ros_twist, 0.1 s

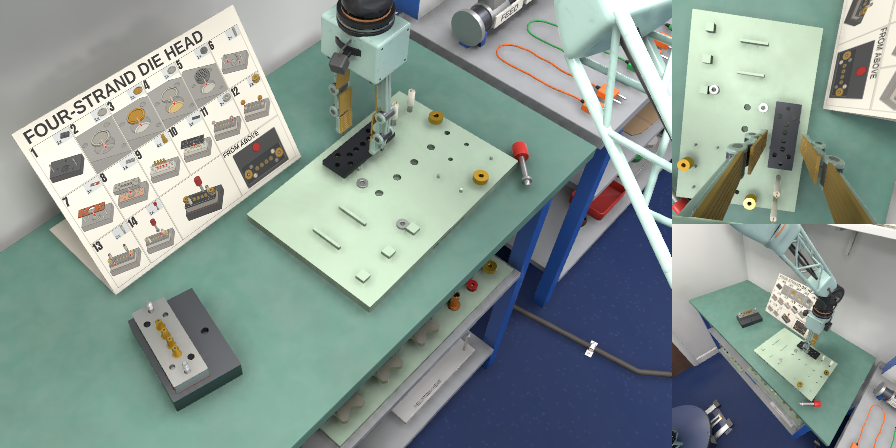R 920 -347 79, 0 0 -100, 100 3 0, 66. Camera 294 377 1041, 42 -44 -79, -72 -69 0

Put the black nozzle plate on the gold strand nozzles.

twist: {linear: {x: 0.002, y: 0.004, z: -0.075}, angular: {x: 0.00, y: 0.00, z: 0.00}}
gripper: {position: 0.066}
